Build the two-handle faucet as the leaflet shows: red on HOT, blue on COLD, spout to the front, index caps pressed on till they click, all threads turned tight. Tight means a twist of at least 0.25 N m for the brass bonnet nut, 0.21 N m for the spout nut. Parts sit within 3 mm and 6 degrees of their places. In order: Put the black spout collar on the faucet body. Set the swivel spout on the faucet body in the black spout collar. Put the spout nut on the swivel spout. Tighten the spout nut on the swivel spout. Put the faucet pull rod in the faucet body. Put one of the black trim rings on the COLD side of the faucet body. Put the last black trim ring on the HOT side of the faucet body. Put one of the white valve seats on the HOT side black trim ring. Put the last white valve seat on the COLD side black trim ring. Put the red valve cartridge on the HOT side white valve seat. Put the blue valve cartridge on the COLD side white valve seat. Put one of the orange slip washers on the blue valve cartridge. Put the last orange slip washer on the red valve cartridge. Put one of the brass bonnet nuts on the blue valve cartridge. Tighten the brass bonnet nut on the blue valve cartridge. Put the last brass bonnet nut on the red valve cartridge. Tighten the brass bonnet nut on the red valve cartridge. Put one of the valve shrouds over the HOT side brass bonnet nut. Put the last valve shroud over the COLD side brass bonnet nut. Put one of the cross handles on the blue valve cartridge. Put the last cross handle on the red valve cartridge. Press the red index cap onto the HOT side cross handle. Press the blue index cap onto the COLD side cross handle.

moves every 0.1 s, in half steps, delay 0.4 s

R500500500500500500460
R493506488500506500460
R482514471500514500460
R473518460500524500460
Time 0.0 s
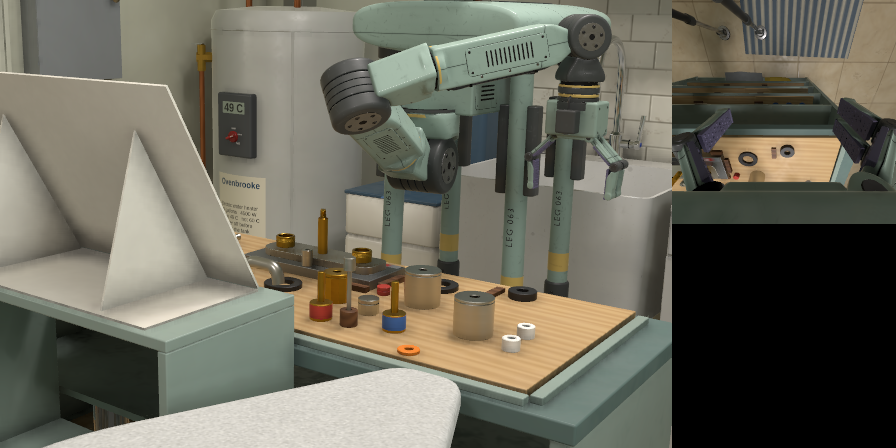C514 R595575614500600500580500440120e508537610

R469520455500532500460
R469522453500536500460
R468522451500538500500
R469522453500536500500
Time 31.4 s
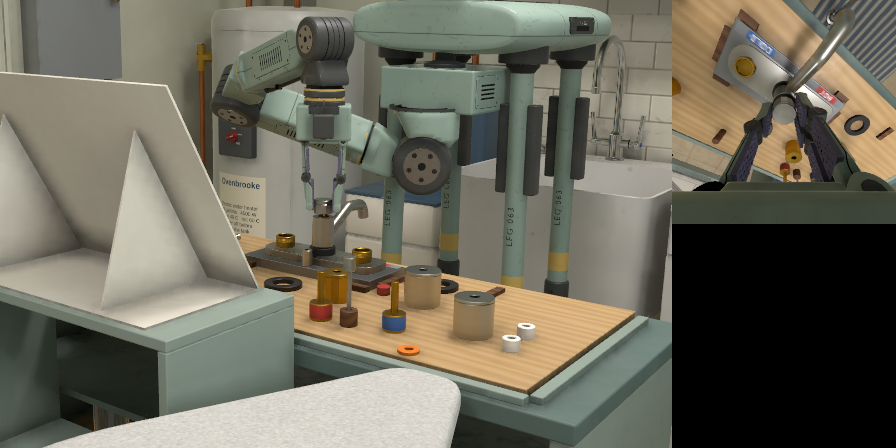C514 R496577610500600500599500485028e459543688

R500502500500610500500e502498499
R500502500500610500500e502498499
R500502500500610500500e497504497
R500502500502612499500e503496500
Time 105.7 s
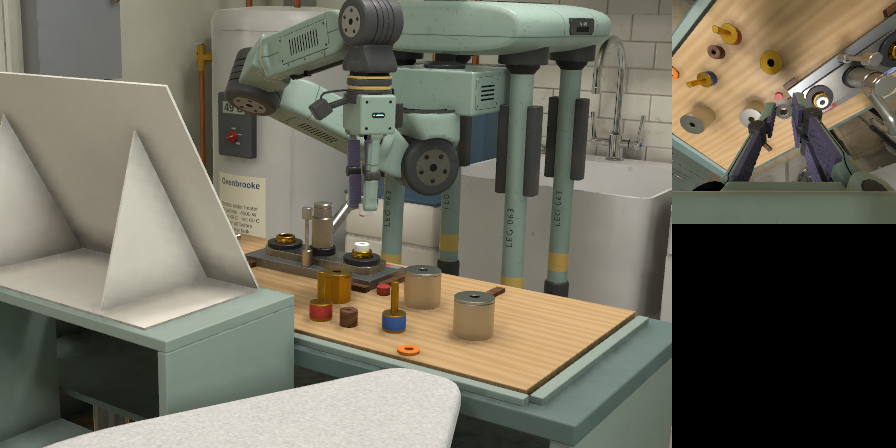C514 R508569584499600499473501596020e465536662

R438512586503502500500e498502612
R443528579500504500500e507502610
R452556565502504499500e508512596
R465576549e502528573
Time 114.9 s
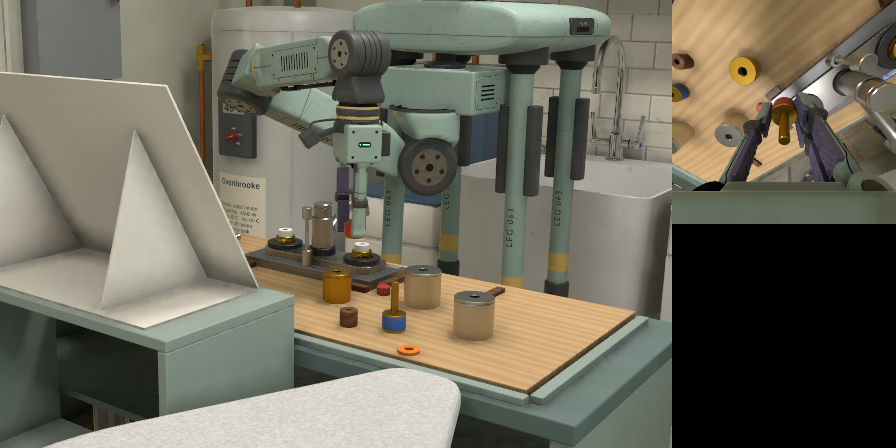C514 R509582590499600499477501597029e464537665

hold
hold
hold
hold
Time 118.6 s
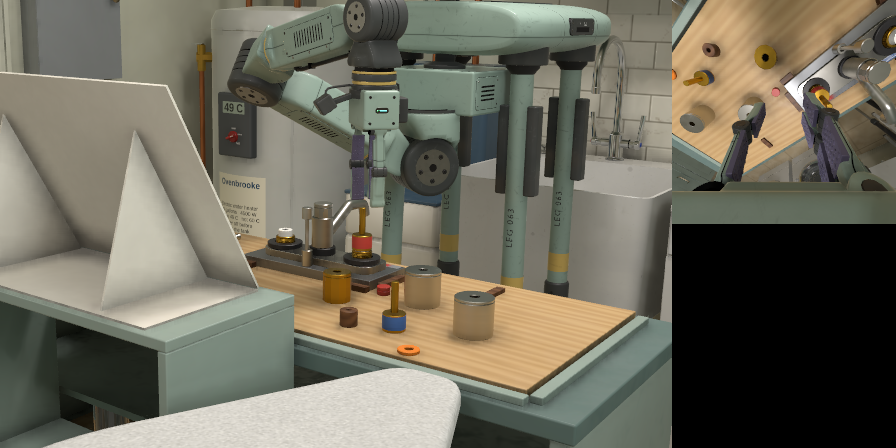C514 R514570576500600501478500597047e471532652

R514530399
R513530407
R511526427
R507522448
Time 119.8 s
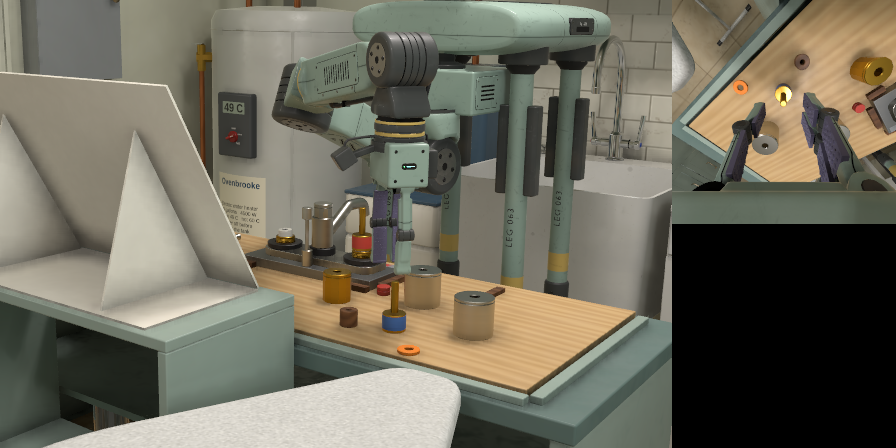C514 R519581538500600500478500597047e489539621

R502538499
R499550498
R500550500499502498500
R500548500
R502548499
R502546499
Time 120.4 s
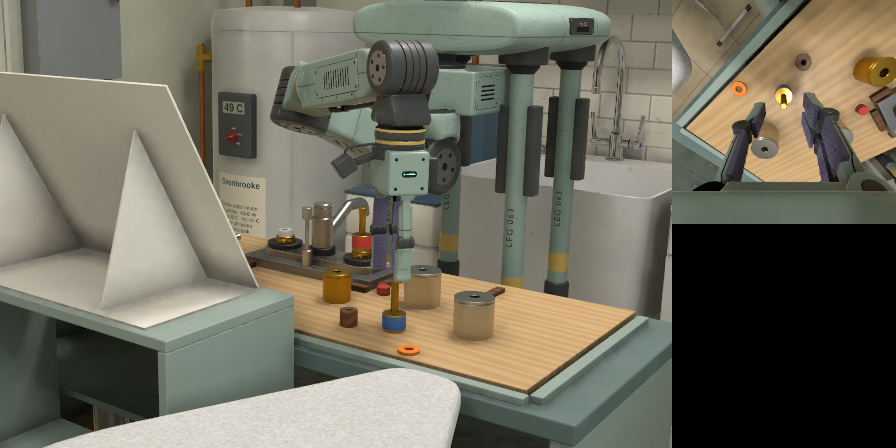C514 R519586538500600500477500597047e488542621

R500536500
R500520500
hold
R500500500
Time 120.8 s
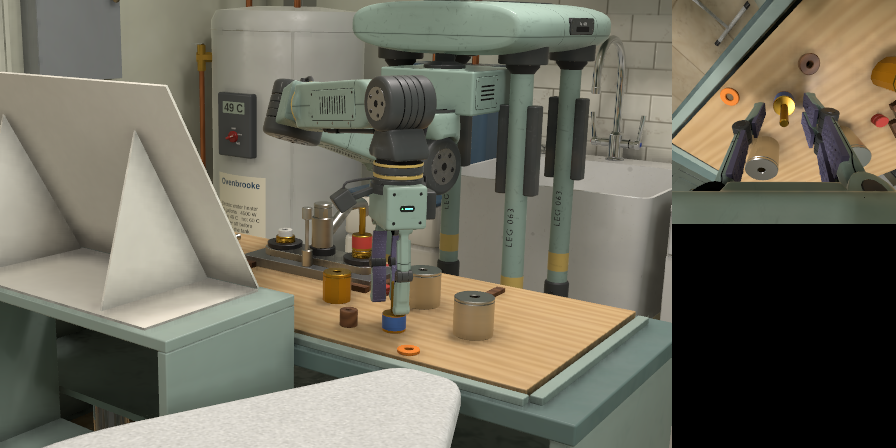C514 R519597538500600500478500598047e485547621

R500500500500500500473
hold
hold
hold
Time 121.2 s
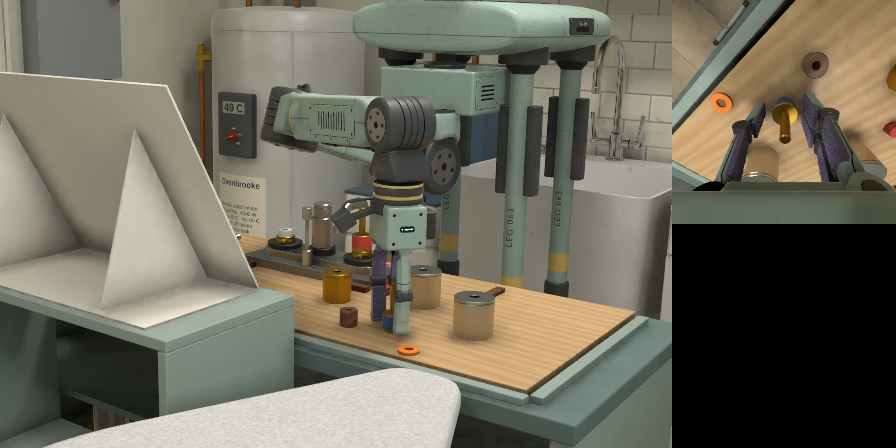C514 R519601538500600500478500598047e484548621

hold
hold
hold
hold
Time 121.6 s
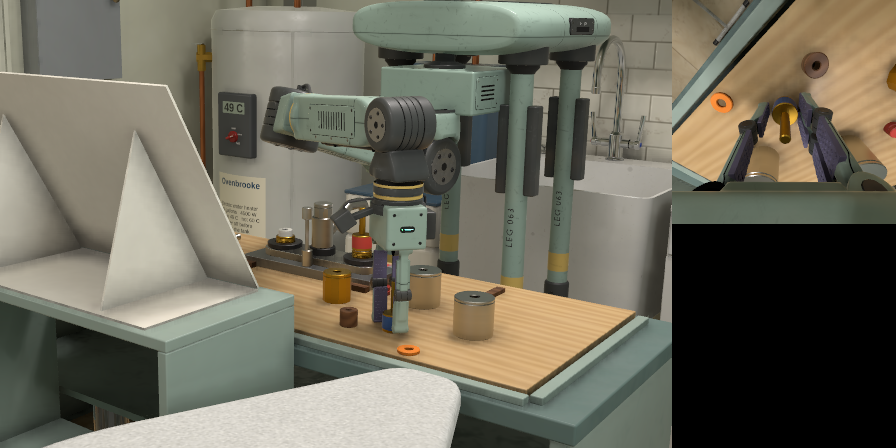C514 R520601538500600500478500598033e485548621

hold
hold
R498474504
R494450512
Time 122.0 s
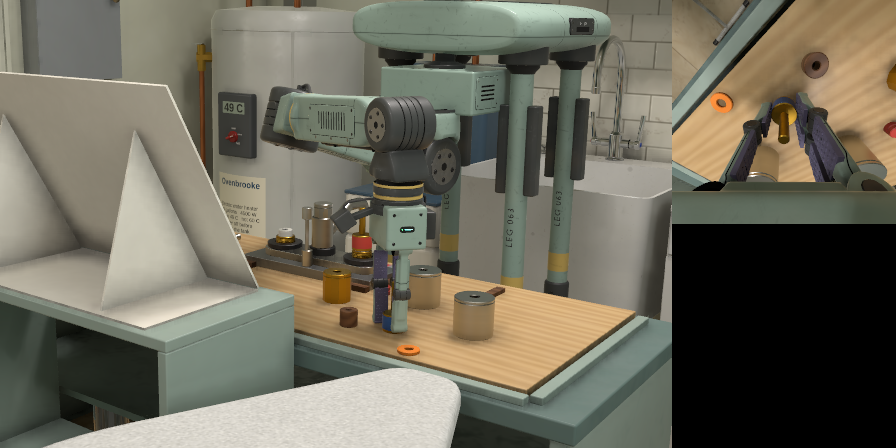C514 R519601538500600500478500598029e484548621

R484440534
R474446560e465476549
R465452577
R461458585
R459458590
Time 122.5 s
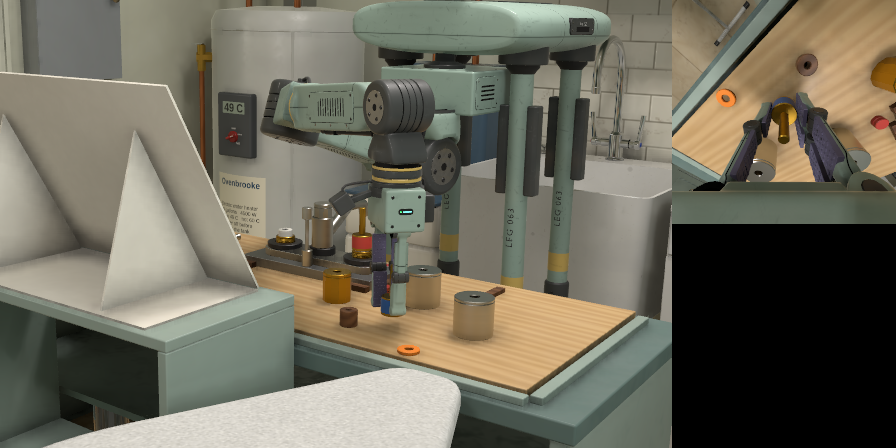C514 R518592541500600499478501598029e483543624

R458460591
R459460590
R459462590
R458460591
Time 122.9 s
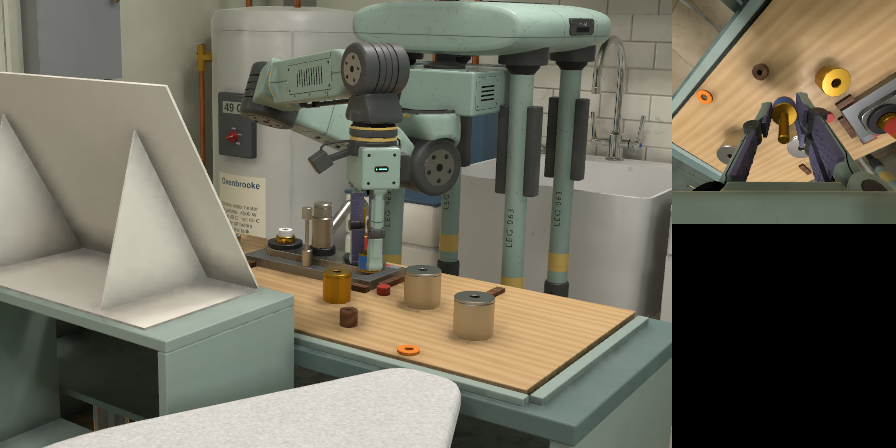C514 R510583559500600499478501598029e473538641

R461462588e477494580
R459464590e480500580
R458470591
R456480595
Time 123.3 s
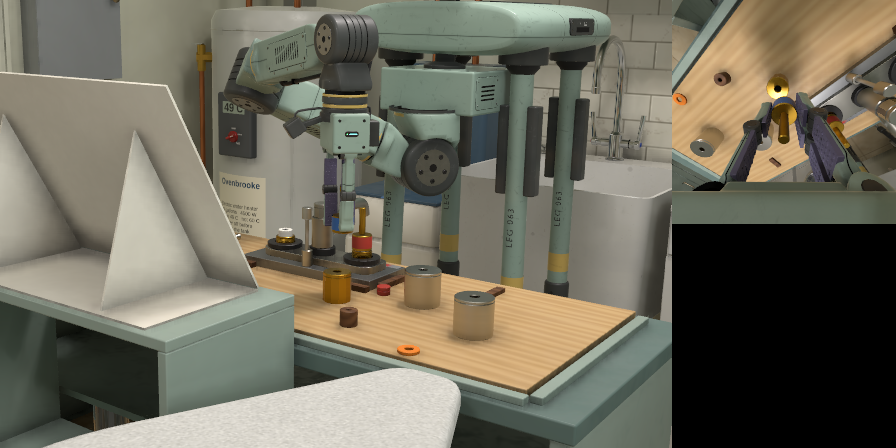C514 R502575576500600499479501598029e467535655

R456494595
R457506596
R458518591
R465544574e498530584
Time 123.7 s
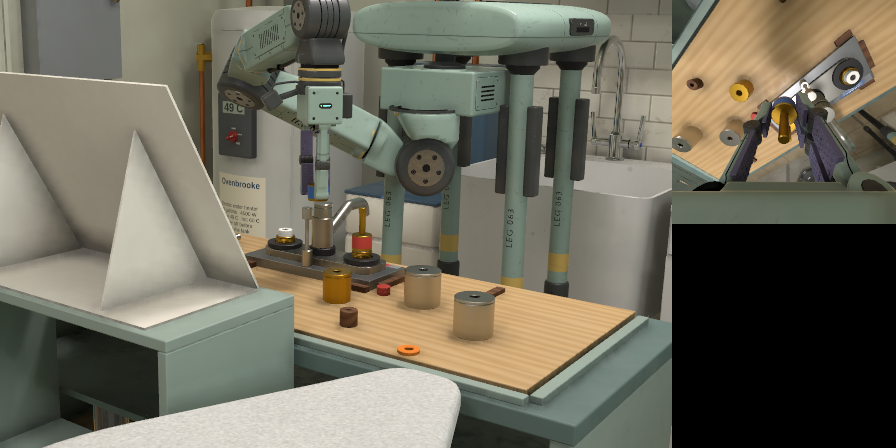C514 R493568595500600499478501598029e463535674

R474570557e505522576
R485570535
R491554518
R497530505
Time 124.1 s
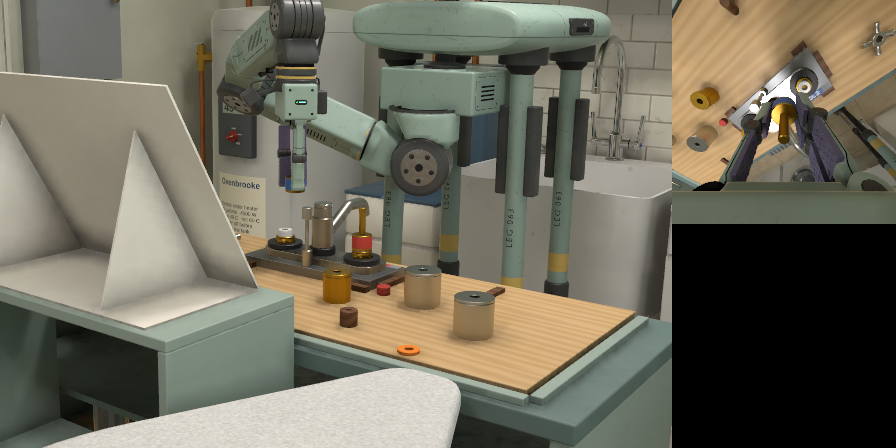C514 R484570615500600499479501598029e461539695

hold
hold
hold
hold
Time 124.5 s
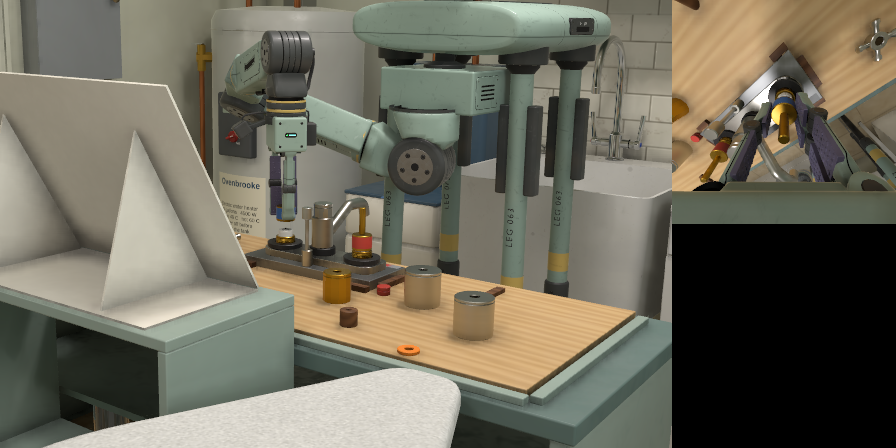C514 R481584622500600500478500598029e461545707

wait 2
R498500501
R498504501
R498508501
R500510500
R500510500
R500510500
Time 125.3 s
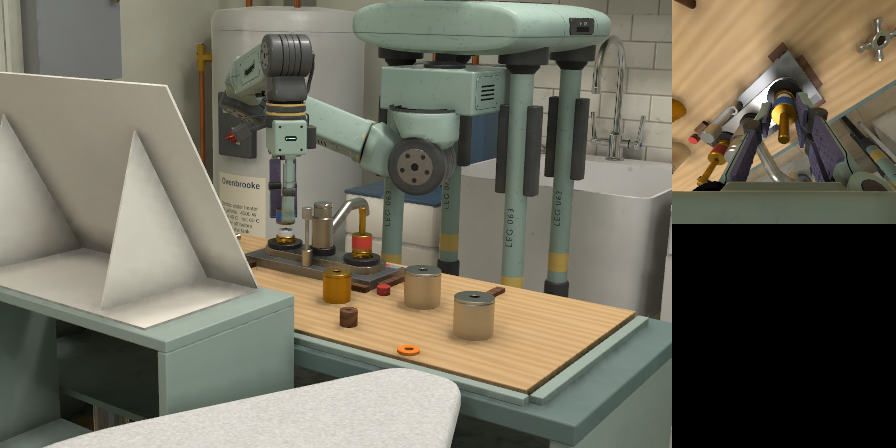C514 R481584622500600500478500598029e461546707

R500510500
R500512500
R500510500
R500508500
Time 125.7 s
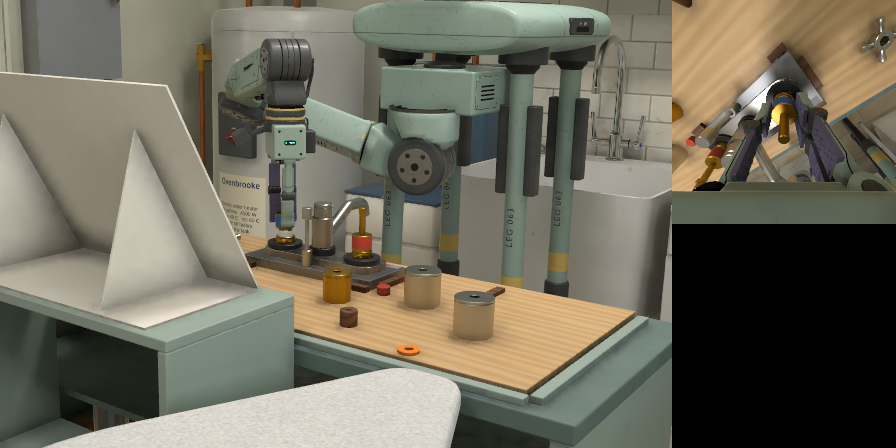C514 R481586622500600500478501598029e460547707

hold
hold
R500502500500500500510
hold
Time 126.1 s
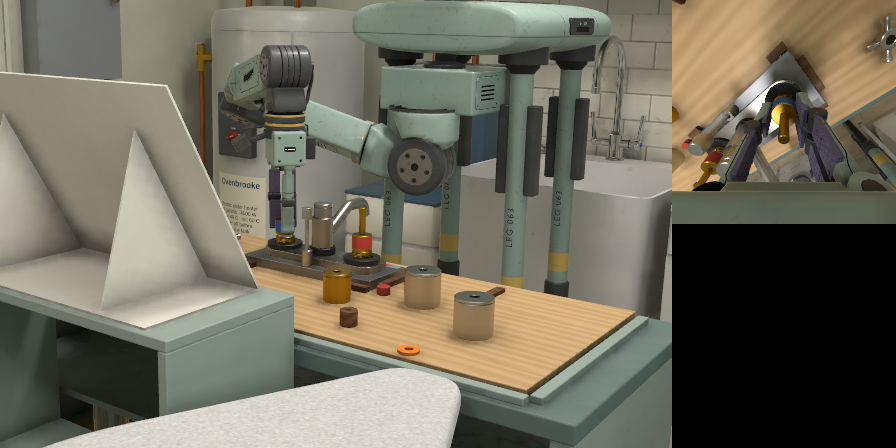C514 R481589622500600500478500598029e460548708

hold
hold
hold
hold
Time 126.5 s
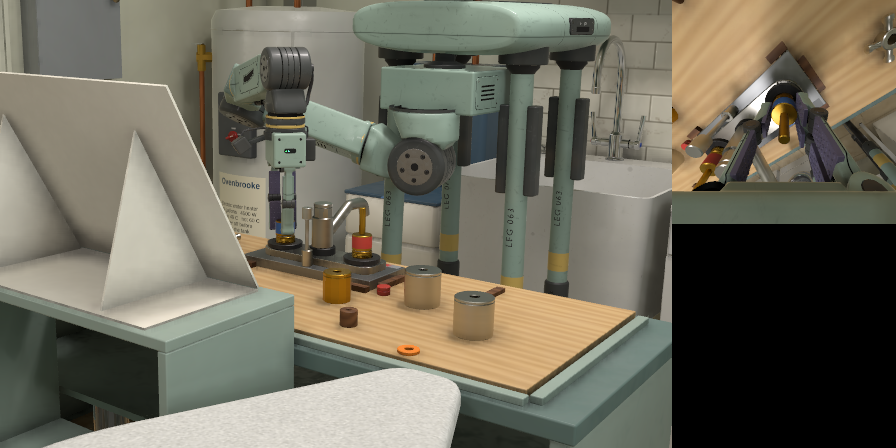C514 R481589622500600500478501598035e460548708

R500474500
R500448500
R500432500
R498430501503500500505
R483434504
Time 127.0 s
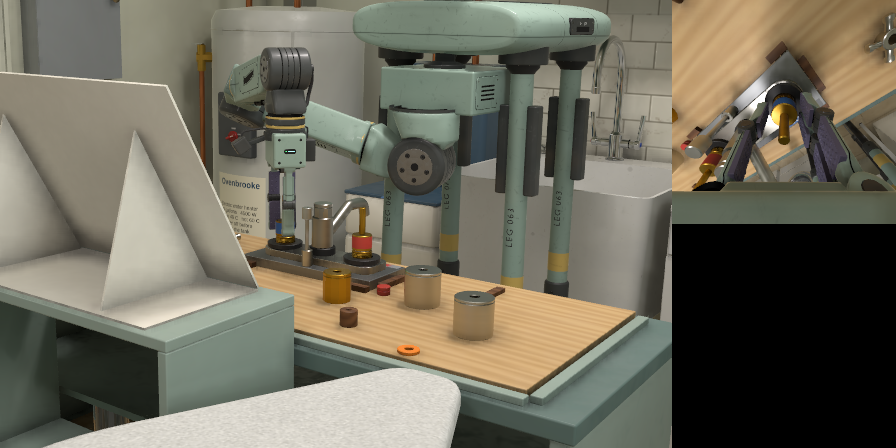C514 R481587622500600499478501598039e460547708

R463442509500500500500
R434466517
R411496523e511498530
R401520524e508504532
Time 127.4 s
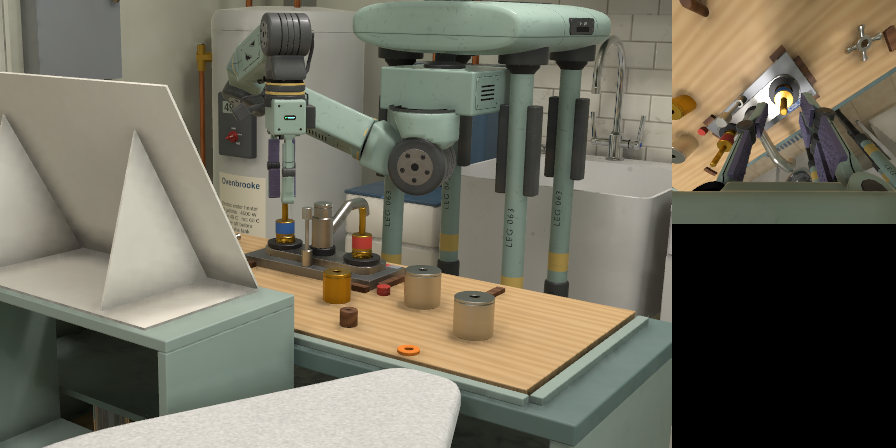C514 R481574622500600500478500598043e462541706

R401532524501500502500
R404542524e502514522
R405548523e508504522
R405548523
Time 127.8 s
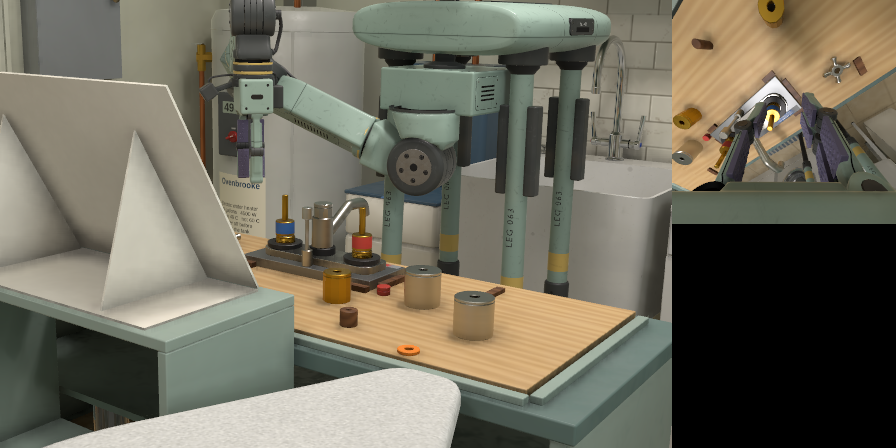C514 R465569626501600500479500598044e464539709

R408548523
R406550524
R408550523
R407550521
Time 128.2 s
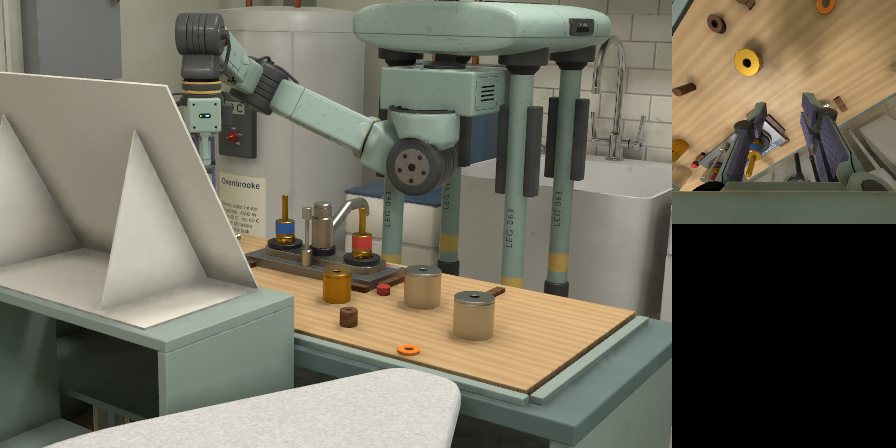C514 R442579631501600501478500598044e464543715

R413548519
R430542515
R450534512
R475518504
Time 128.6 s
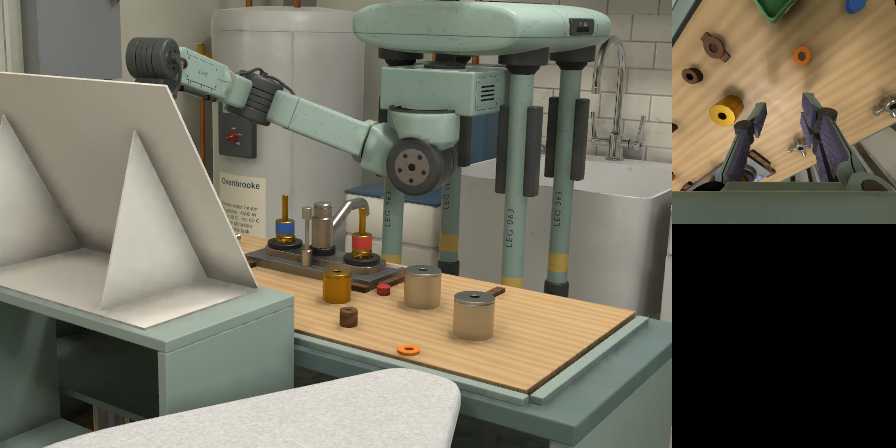C514 R425588636501600501478500598044e462548715

R491508502
hold
R500500500
hold
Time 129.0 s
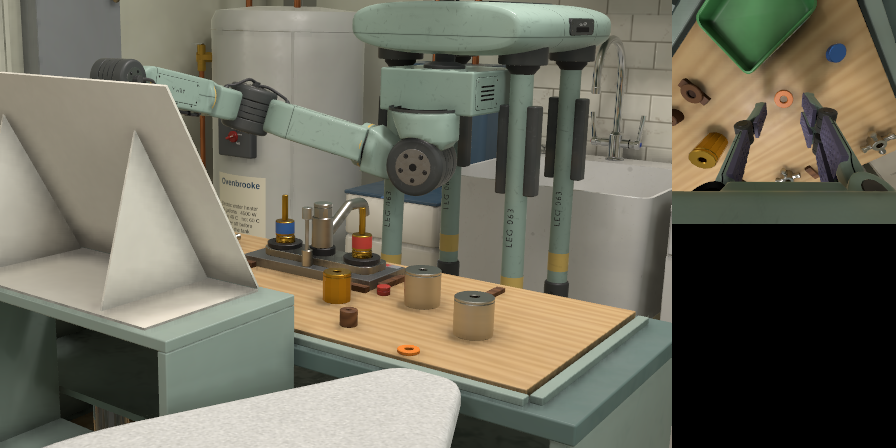C514 R412596639501600501478500598044e460553712

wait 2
R500514497
R502526496
R500530497
R500522500
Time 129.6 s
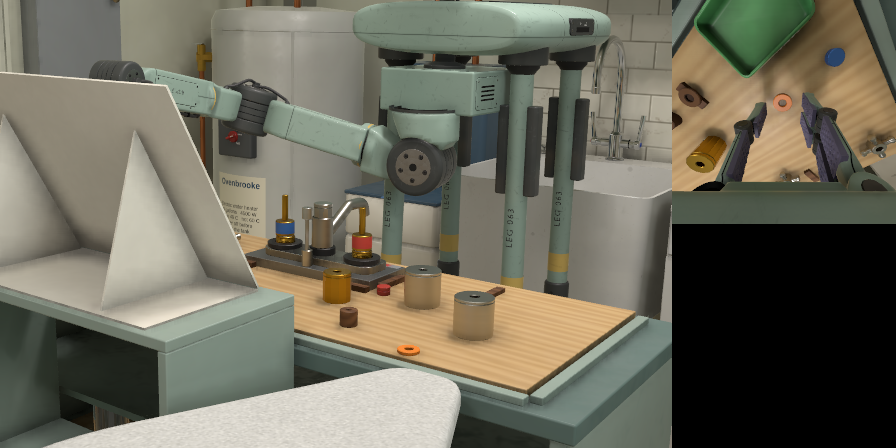C514 R411596639500600501478499598044e460553712

R500512500
hold
hold
R500500500500500500478
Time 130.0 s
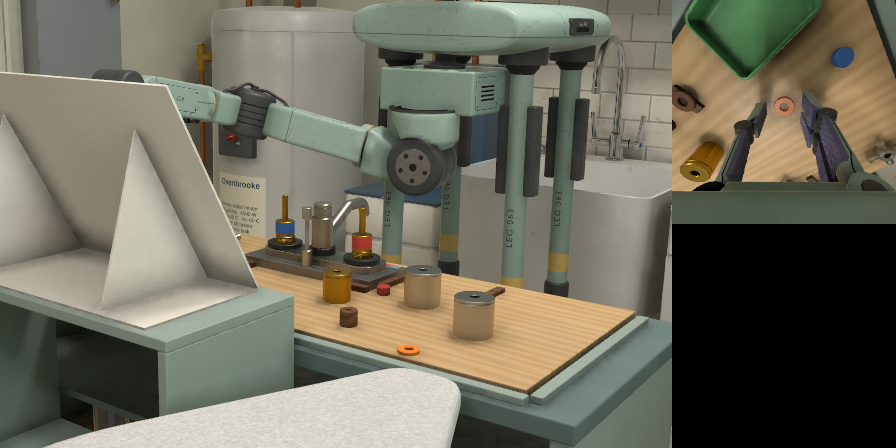C514 R411601638500600501478499598044e460556713

hold
hold
hold
hold
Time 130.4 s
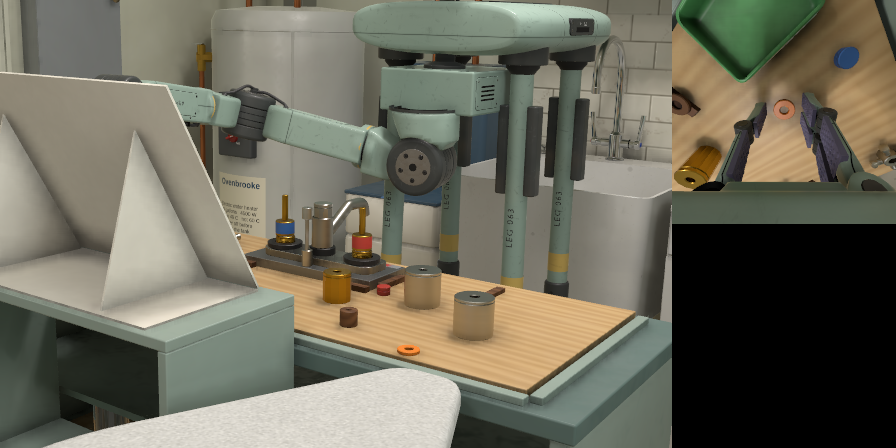C514 R411602638500600501478499598043e460556713

hold
hold
hold
R507478499
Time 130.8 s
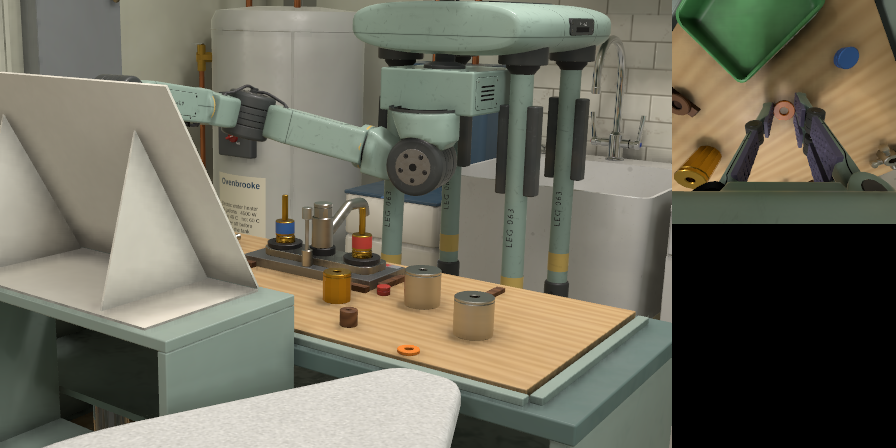C514 R411602638500600501478499598025e460556713

R515456496
R535444492
R556446486
R576450482
R583456479
R586458479
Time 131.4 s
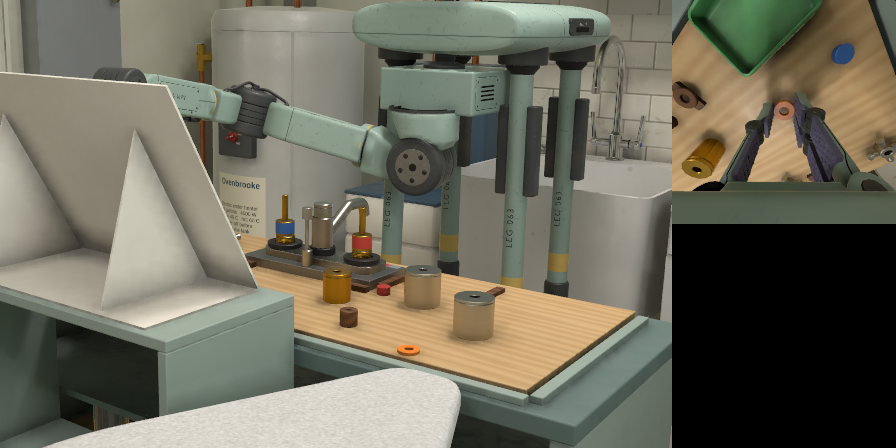C514 R413596638500600500478500598025e461552713

R589458480
R589458480
R588458478e508476494
R588458478e507474489
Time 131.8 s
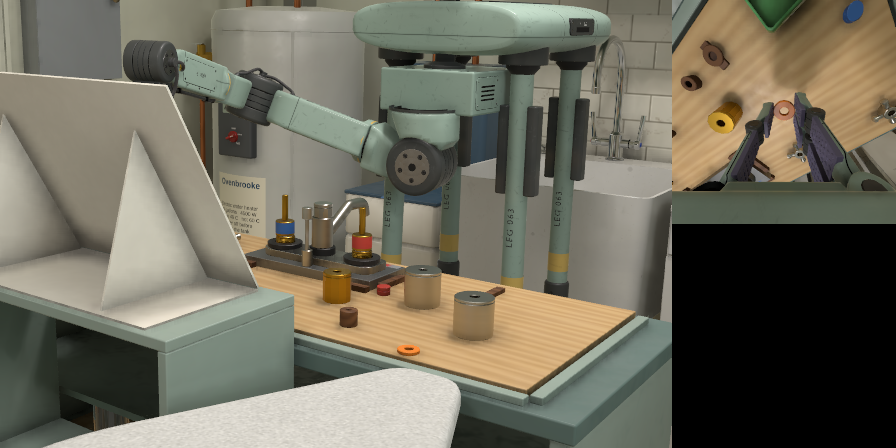C514 R430586634499600500478499598025e463545715

R589458477e507470487
R590462478
R592470477
R590482478
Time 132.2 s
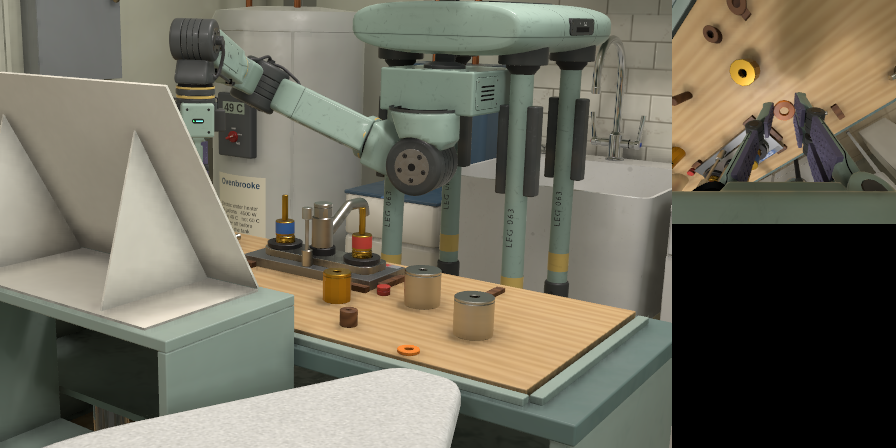C514 R446578630499600501478499598025e465541715

R588494478
R569508483
R545518489
R521514494
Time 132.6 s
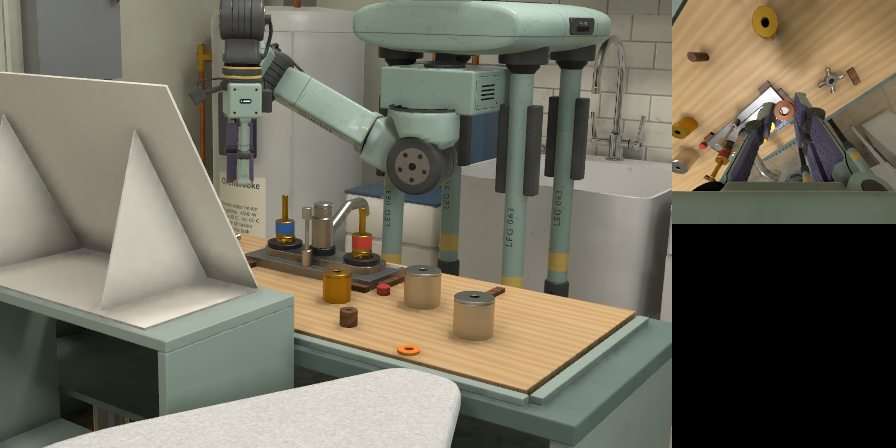C514 R468569625499600501478499598025e468532711

R506506498
hold
hold
hold
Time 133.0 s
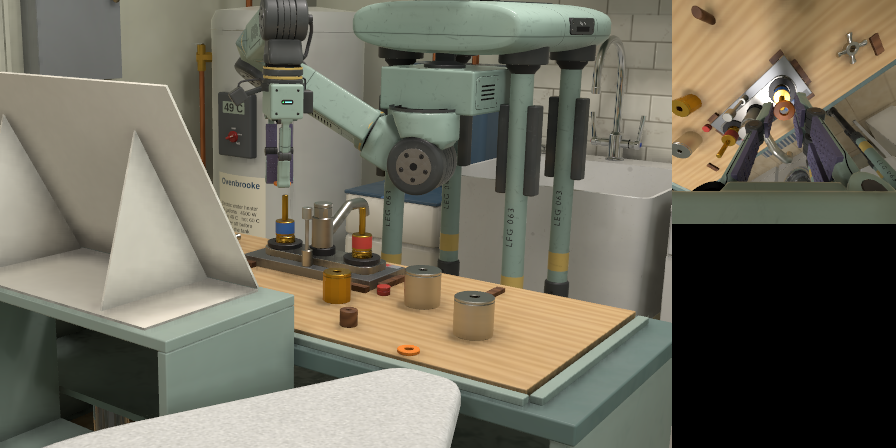C514 R480571622499600501478499598025e468530709

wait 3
R499502498
R496506498
R497510500
R500512500
R500512500
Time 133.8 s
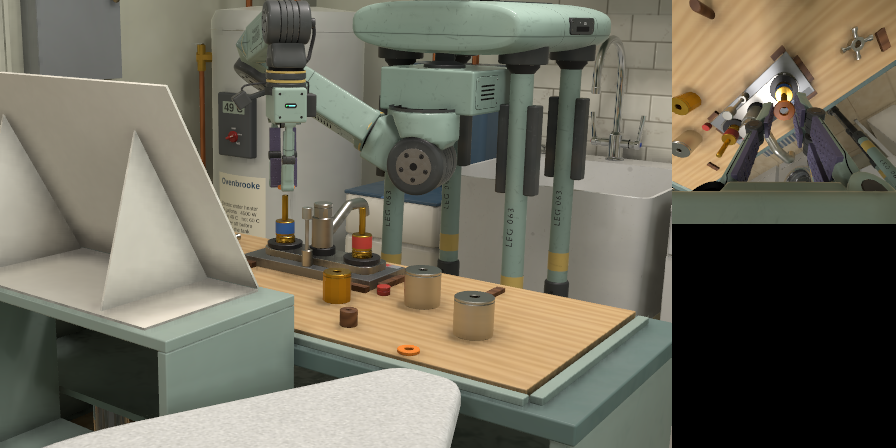C514 R481571622500600501478499598025e468530708

R500512500
R500512500
R500512500
R500510500
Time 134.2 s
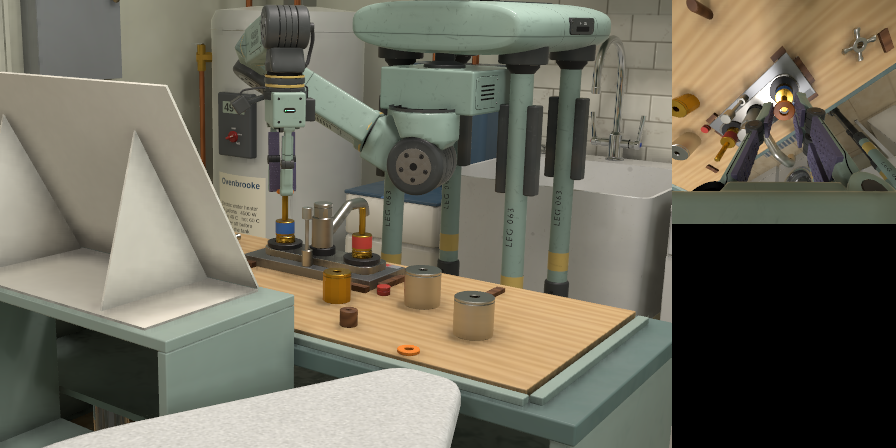C514 R481574621500600501478499598025e467531709

R500510500
R500512500
R500512500
R500512500
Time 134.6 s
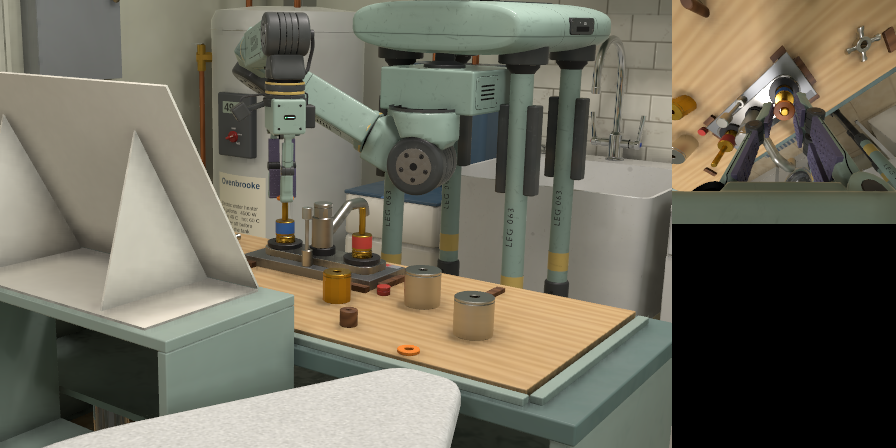C514 R481576621500600501478499598025e467532709

R500512500
R500512500
R500510500
R500510500
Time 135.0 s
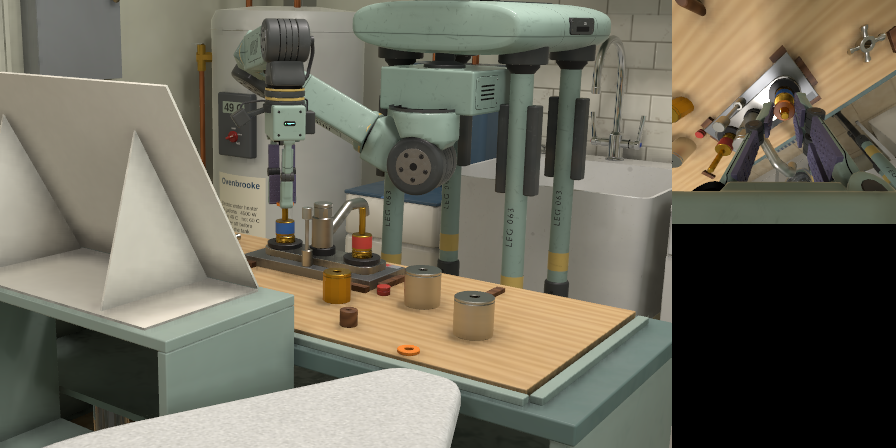C514 R481579621500600501478499598025e467533709

R500512500
R500512500
R500512500
R500510500
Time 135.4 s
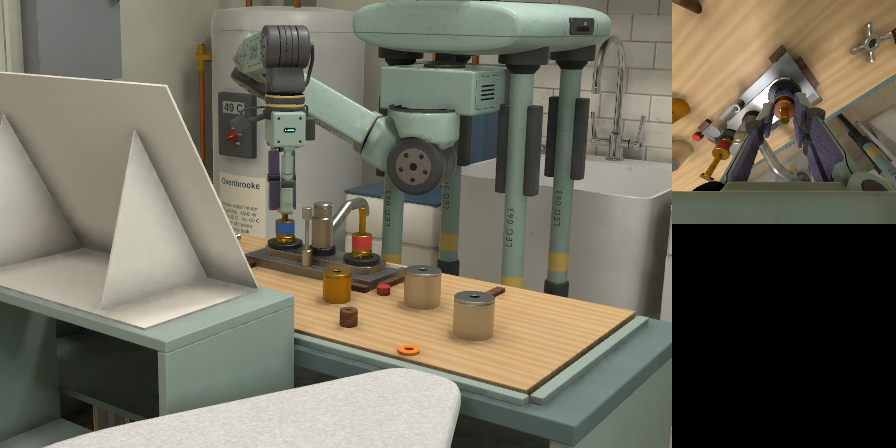C514 R481581621500600501478499598025e466534709

R500508500
hold
hold
R500500500500500500510
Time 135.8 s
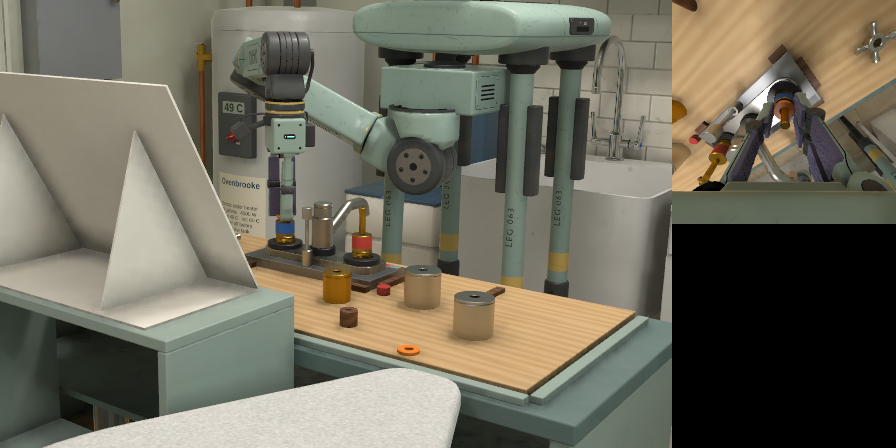C514 R481584621500600501478499598025e466535709

hold
hold
hold
hold
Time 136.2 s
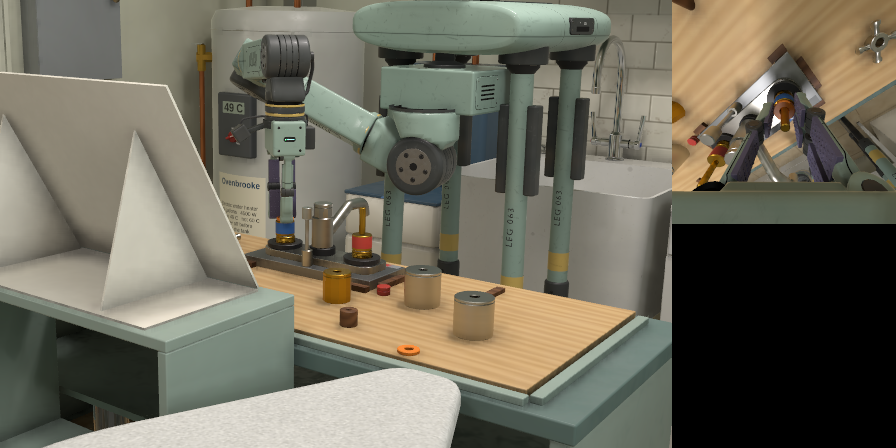C514 R481584621500600501478499598027e466535709

hold
R500476500
R500450500500500500508
R502434496
R504434486e504482476
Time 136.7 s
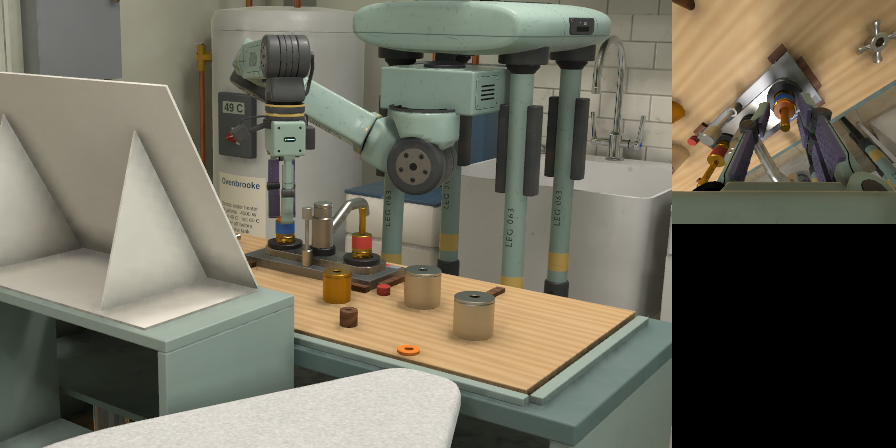C514 R481584621500600501478499598036e466535709

R516450459e485502443
R528472433e482500417
R535490413e489490404
R537502409e487506395
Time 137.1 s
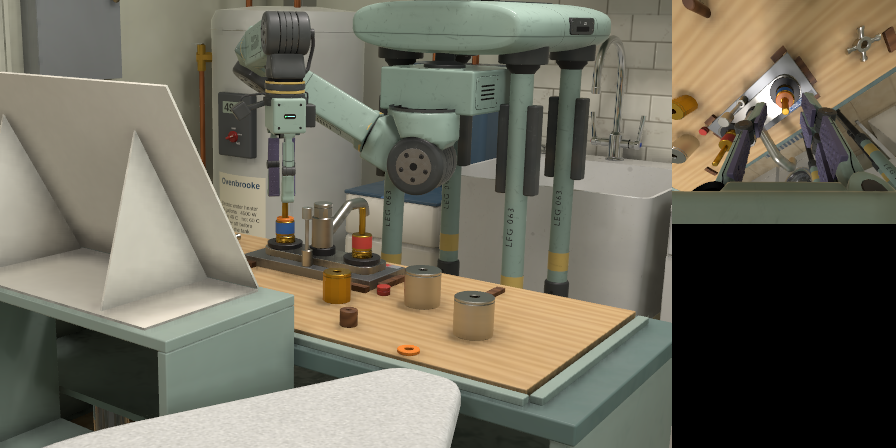C514 R481572620500600500478500598044e467531707

R537508406e491512394
R539512402e504504397
R539518405
R540524406
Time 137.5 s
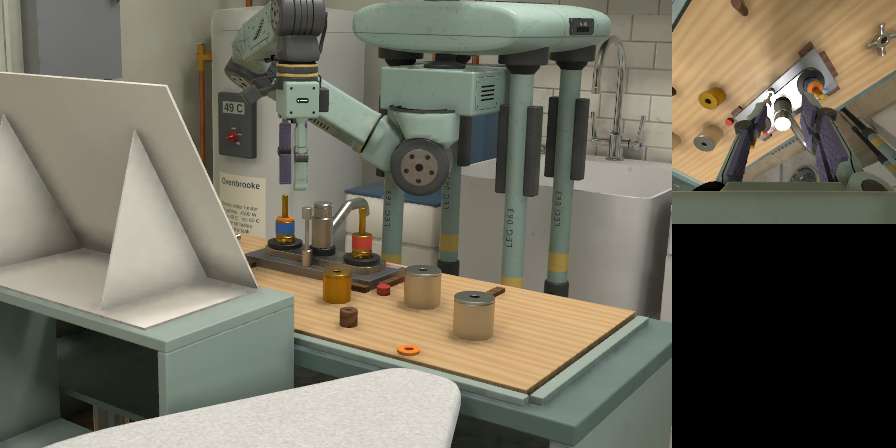C514 R488568604500600501478499598044e464531687

R536530407e517510409
R536532407e512536403
R537534409e517540404
R537536409e529528412
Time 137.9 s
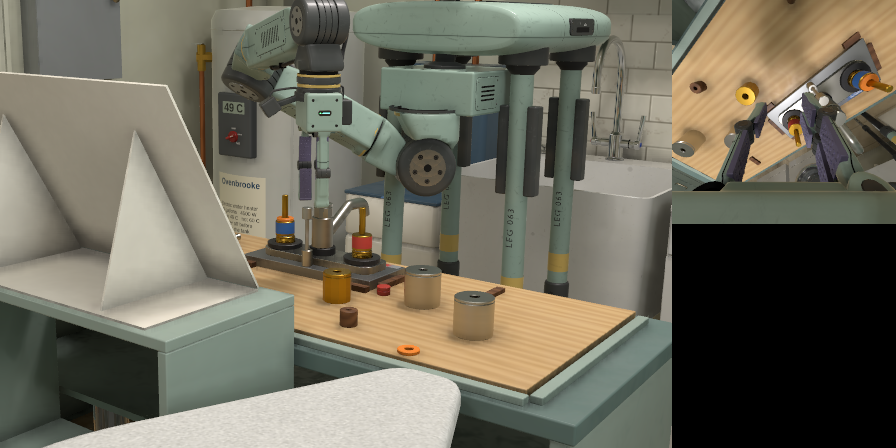C514 R495571586500600502478498598044e465531670

R538534407
R536534407
R536534407
R535534410
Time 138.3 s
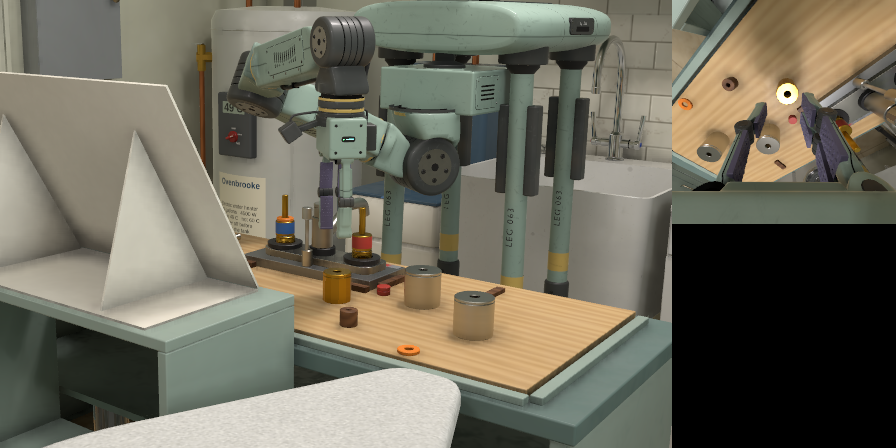C514 R503578566500600502478498598044e469536649

R536536407
R534534408
R535534410
R535534413
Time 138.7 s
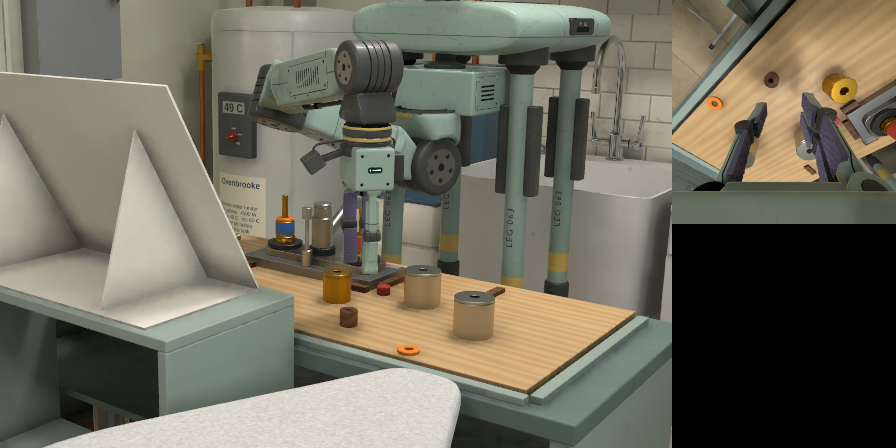C514 R511585546500600502478498598044e479540631

R526530430
R518524452
R507514474
hold
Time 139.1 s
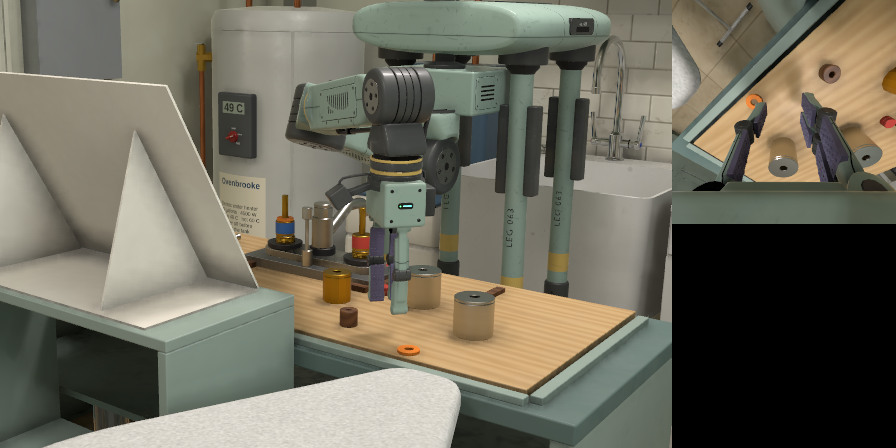C514 R519592527500600502478498598044e495546614

hold
hold
hold
hold
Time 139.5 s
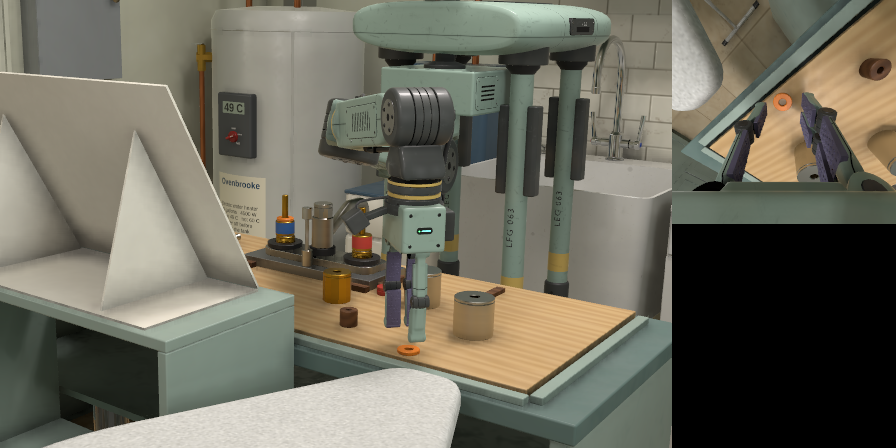C514 R522596518500600501478499598044e507551605

hold
R500514497
R500526497497500500500
R502530499
R500522500
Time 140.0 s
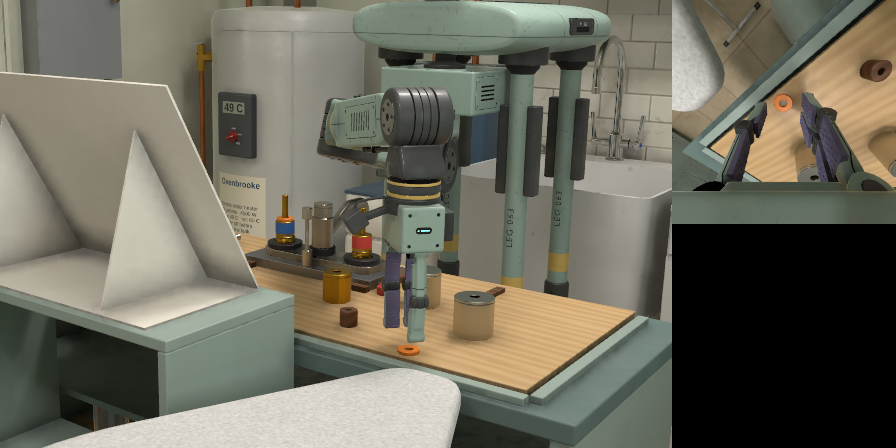C514 R522596518500600501478499598044e507550605

hold
hold
hold
R500500500500500500479
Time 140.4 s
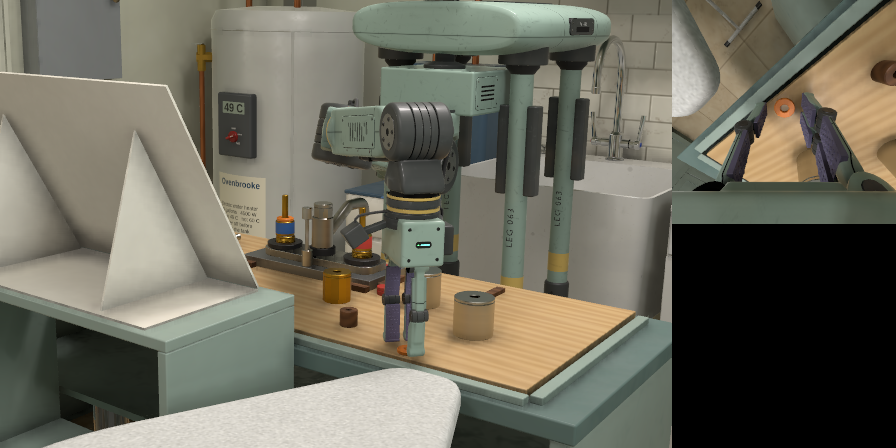C514 R522601518500600499478501598044e505553606

hold
hold
hold
hold
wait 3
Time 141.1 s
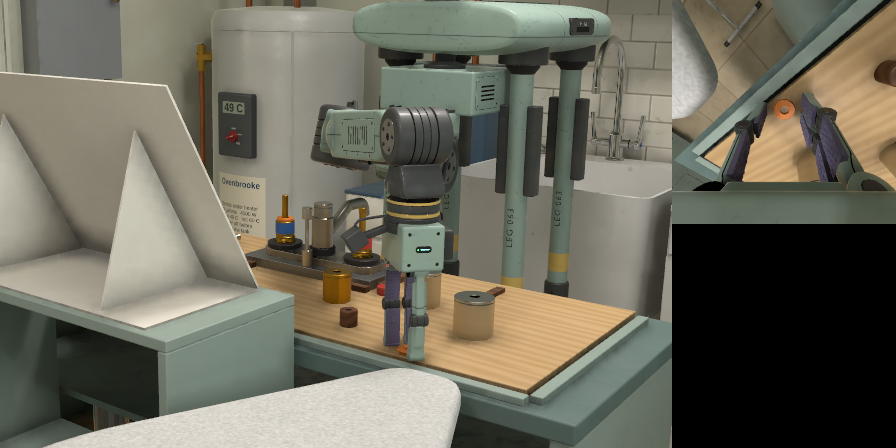C514 R522602518500600499478501598041e504553606

hold
R500500500500500500496
hold
hold
